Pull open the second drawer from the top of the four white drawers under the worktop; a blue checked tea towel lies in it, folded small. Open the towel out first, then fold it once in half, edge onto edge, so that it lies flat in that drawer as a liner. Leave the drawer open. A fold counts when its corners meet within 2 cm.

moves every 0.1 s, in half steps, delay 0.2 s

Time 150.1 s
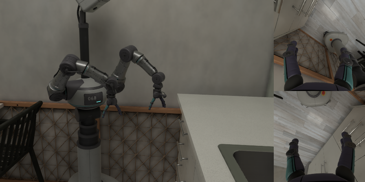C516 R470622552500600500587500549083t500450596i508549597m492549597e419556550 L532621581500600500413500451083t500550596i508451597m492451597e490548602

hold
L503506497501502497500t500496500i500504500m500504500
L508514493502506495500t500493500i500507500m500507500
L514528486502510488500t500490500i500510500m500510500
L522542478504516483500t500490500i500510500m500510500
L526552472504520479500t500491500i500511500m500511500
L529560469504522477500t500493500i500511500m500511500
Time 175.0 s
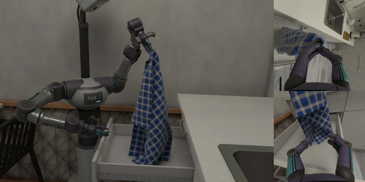C516 R465634529595524518517507402034t500477596i508522597m492522597e371608522 L518536547547568444492440421000t500505596i508498597m492498597e495547609

R500500500 L498498501515524479500
L498498501515526479500
L500498500518526480500
L500500500518524480500
L500500500515524479500
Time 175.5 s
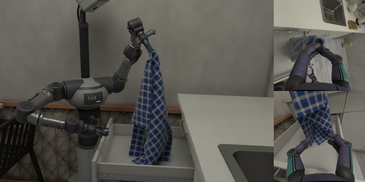C516 R465634530596524517516507402034t500477596i508522597m492522597e371608523 L518536547546568443465455418000t500505596i508498597m492498597e495547609

L501500502515526479500
L501498502518526480500
L500498500518524480500
L498500501517524478500
L498500501517526478500
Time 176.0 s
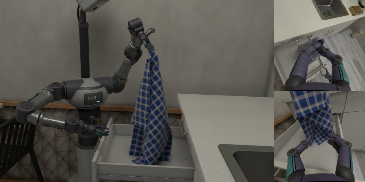C516 R465634529596524517516507402034t500477596i508522597m492522597e371608523 L518536547546568443439477424000t500505596i508498597m492498597e496548609

L500498500516526481500
L500500500516524481500
L500500500514522481500
L501498502510516487500
L501498502507510491500
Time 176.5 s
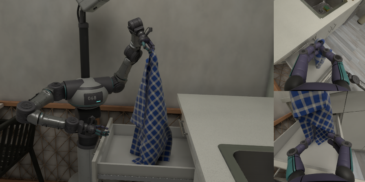C516 R465634529596524517516507402034t500477596i508522597m492522597e371608523 L518537547546568443421502439000t500505596i508498597m492498597e496548609

hold
L498500501502502499500
hold
hold
L500498500
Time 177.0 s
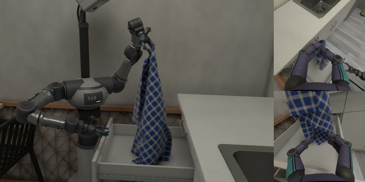C516 R465634529596524517516507402034t500477596i508522597m492522597e371608523 L518536547546568443417509445000t500505596i508498597m492498597e496548609

hold
hold
hold
hold
hold
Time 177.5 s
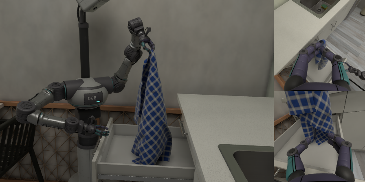C516 R465634529596524517516507402034t500477596i508522597m492522597e371608523 L518536547545569443417509445000t500505596i508498597m492498597e496548609

hold
hold
hold
hold
hold
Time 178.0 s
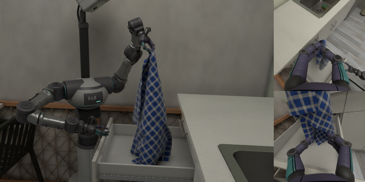C516 R465634529596524517516507402034t500477596i508522597m492522597e371608523 L518536547546568443417509445000t500505596i508498597m492498597e496548609

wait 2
R500492500e500490500 L500492500e499492503
R500478500e500476500 L500478500e499478503
R500462500e500462500 L498460501e498464501
R500452500e500452500 L498450501e496456495
R498446501e500448500 L500446500e492454490
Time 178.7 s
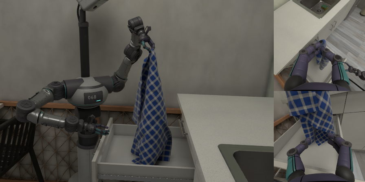C516 R465631529596524517516507402034t500477596i508522597m492522597e371603523 L518533547545568443417509445000t500505596i508498597m492498597e495543609

R498448501e500450500 L500448500e493456492
R500456500e500458500 L500456500e500458500
R501470502e503470501 L501470502e512460514
Re501486502 L501486502e512478514
R500498500
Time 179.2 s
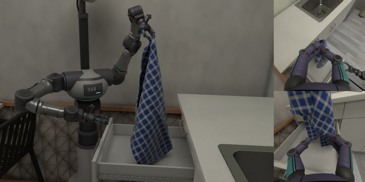C516 R465617530596524517516507402034t500477596i508522597m492522597e371591523 L518520547546568443417509445000t500505596i508498597m492498597e495531608

hold
hold
hold
hold
hold
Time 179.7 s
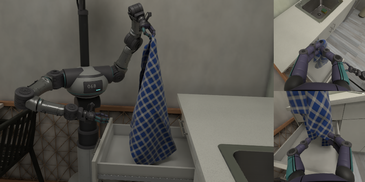C516 R465617529596524517516507402034t500477596i508522597m492522597e371591523 L518519547546568443417509445000t500505596i508498597m492498597e496531609

hold
hold
hold
hold
hold
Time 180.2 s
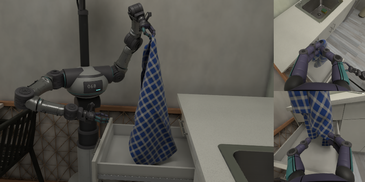C516 R465617529596524517516507402034t500477596i508522597m492522597e371591523 L518519547546568443417509445000t500505596i508498597m492498597e496531609

hold
hold
hold
hold
hold
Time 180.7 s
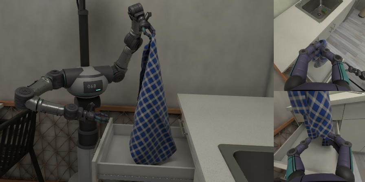C516 R465617529596524517516507402034t500477596i508522597m492522597e371591523 L518519547546568443417509445000t500505596i508498597m492498597e496531609

hold
hold
hold
hold
hold
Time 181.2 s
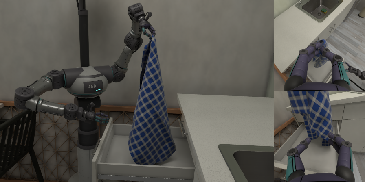C516 R465617529596524517516507402034t500477596i508522597m492522597e371591523 L518519547546568443417509445000t500505596i508498597m492498597e496531609

hold
hold
hold
hold
L500498500500506496500
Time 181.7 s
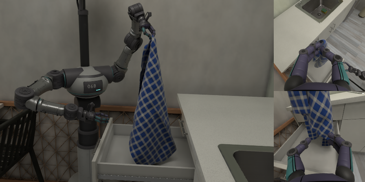C516 R465617529596524517516507402034t500477596i508522597m492522597e371591523 L518519547546568443417509445000t500505596i508498597m492498597e496531609

L501498502501510493500
L501496504504518488500
L501494504506524483500
L501494504507528480500
L501494504509530479500
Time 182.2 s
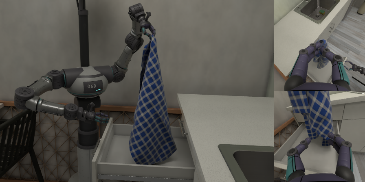C516 R465617529596524517516507402034t500477596i508522597m492522597e371591523 L518519547544566439412518456000t500505596i508498597m492498597e498531611

L501496504509530479500
L501496504509530479500
L501494504507532480500
L501494504507532480500
L502494506509530479500
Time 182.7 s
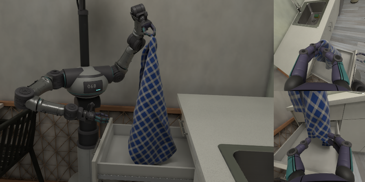C516 R465617529596524517516507402034t500477596i508522597m492522597e371591523 L518517548538563432409538484000t500505596i508498597m492498597e501532613

L501494504508530477500
L503494503506530478500
L504494505507530480500
L501496504507528480500
L501496504508526482500
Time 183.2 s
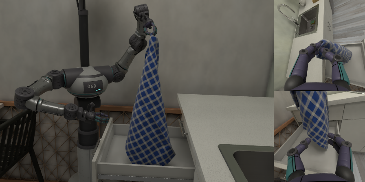C516 R465617529596524517516507402034t500477596i508522597m492522597e371591523 L519516549530561427418556513000t500505596i508498597m492498597e503533614

L501496504506520487500
L501496502503514490500
L500498500502508495500
hold
hold
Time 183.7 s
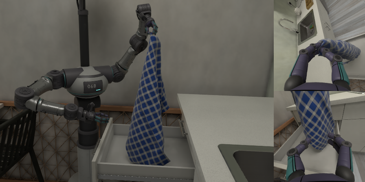C516 R465617529596524517516507402034t500477596i508522597m492522597e371591523 L519515549525561425428564529000t500505596i508498597m492498597e503534614

hold
hold
hold
hold
hold
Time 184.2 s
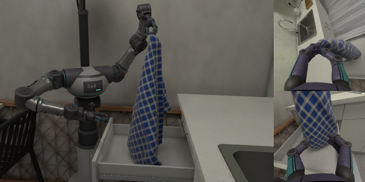C516 R465617529596524517516507402034t500477596i508522597m492522597e371591523 L519515549524562425428564529000t500505596i508498597m492498597e503534614

hold
hold
hold
hold
hold
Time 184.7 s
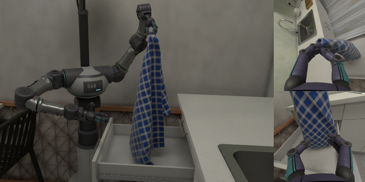C516 R465617529596524517516507402034t500477596i508522597m492522597e371591523 L519515549525562425428564529000t500505596i508498597m492498597e503534614

hold
hold
hold
hold
hold
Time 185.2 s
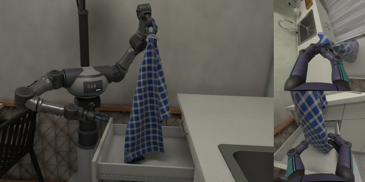C516 R465617529596524517516507402034t500477596i508522597m492522597e371591523 L519515549525562425428564529000t500505596i508498597m492498597e503534614

hold
hold
hold
hold
hold
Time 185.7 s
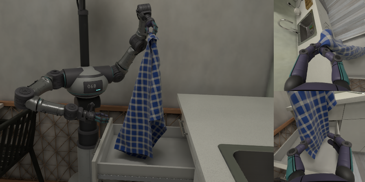C516 R465617529596524517516507402034t500477596i508522597m492522597e371591523 L519515549525562425428564529000t500505596i508498597m492498597e503534614

hold
hold
hold
hold
hold
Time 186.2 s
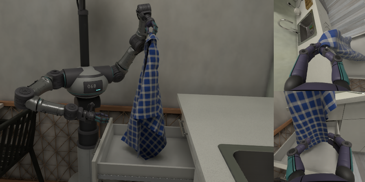C516 R465617529596524517516507402034t500477596i508522597m492522597e371591523 L519515549525562425428564529000t500505596i508498597m492498597e503534614

hold
hold
hold
hold
hold
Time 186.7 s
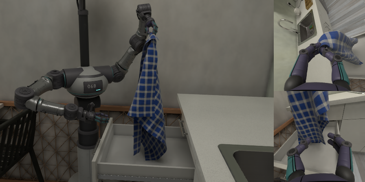C516 R465617529596524517516507402034t500477596i508522597m492522597e371591523 L519515549525562425428564529000t500505596i508498597m492498597e503534614

hold
hold
hold
hold
hold
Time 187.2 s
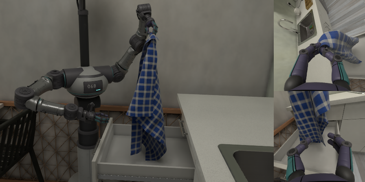C516 R465617529596524517516507402034t500477596i508522597m492522597e371591523 L519515549525562425428564529000t500505596i508498597m492498597e503534614

hold
hold
hold
hold
hold
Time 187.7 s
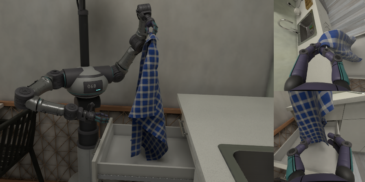C516 R465617529596524517516507402034t500477596i508522597m492522597e371591523 L519515549525562425428564529000t500505596i508498597m492498597e503534614

hold
hold
hold
hold
hold
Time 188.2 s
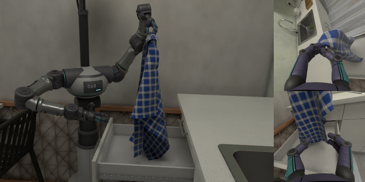C516 R465617529596524517516507402034t500477596i508522597m492522597e371591523 L519515549525562425428564529000t500505596i508498597m492498597e503534614

hold
hold
hold
hold
hold
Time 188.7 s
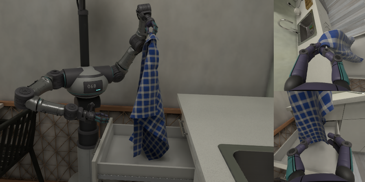C516 R465617529596524517516507402034t500477596i508522597m492522597e371591523 L519515549525562425428564529000t500505596i508498597m492498597e503534614

hold
hold
hold
hold
hold
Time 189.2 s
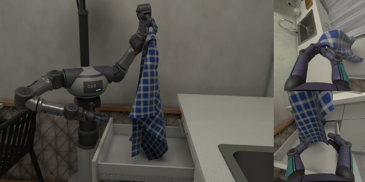C516 R465617529596524517516507402034t500477596i508522597m492522597e371591523 L519515549525562425428564529000t500505596i508498597m492498597e503534614

L499498503499496503500
L498500501497492508500
L498500501496484512500
L498500501493480516500
L498500501492476518500
L498500501494474522500
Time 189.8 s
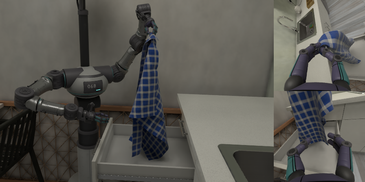C516 R465617529596524517516507402034t500477596i508522597m492522597e371591523 L519515549527562426422559521000t500505596i508498597m492498597e503533614

L497502499494474522500
L497502499491474521500
L498500501491474521500
L496500501494474522500
L496500501494474522500
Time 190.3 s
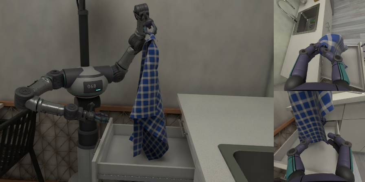C516 R465617529596524517516507402034t500477596i508522597m492522597e371591523 L519516549532562429410543496000t500505596i508498597m492498597e502533614

L498500501493474520500
L498500501491474521500
L498500501492474523500
L498500501493474520500
L497502499494476517500
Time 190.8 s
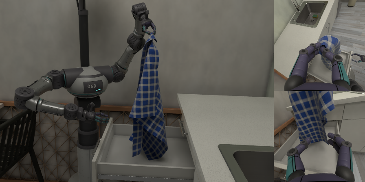C516 R465617529596524517516507402034t500477596i508522597m492522597e371591523 L518516549537564433407523471000t500505596i508498597m492498597e499531613

L498500501495484515500
L500500500497490510500
hold
hold
L498498501500500500500
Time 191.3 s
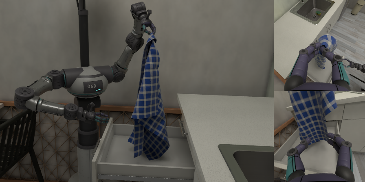C516 R465617529596524517516507402034t500477596i508522597m492522597e371591523 L518516549539567436411509456000t500505596i508498597m492498597e498531611

hold
hold
L501500502
hold
hold
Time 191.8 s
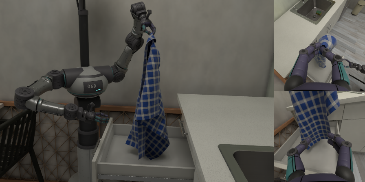C516 R465617529596524517516507402034t500477596i508522597m492522597e371591523 L518516549539567437411509455000t500505596i508498597m492498597e498531611

hold
hold
hold
hold
hold
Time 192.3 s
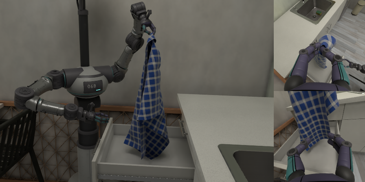C516 R465617529596524517516507402034t500477596i508522597m492522597e371591523 L518516549539567436411509455000t500505596i508498597m492498597e498531611

hold
hold
hold
hold
hold
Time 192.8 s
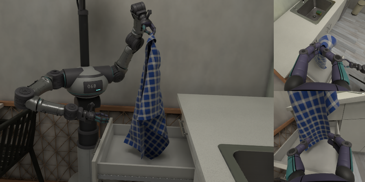C516 R465617529596524517516507402034t500477596i508522597m492522597e371591523 L518516549539567436411509455000t500505596i508498597m492498597e498531611

hold
hold
hold
hold
hold
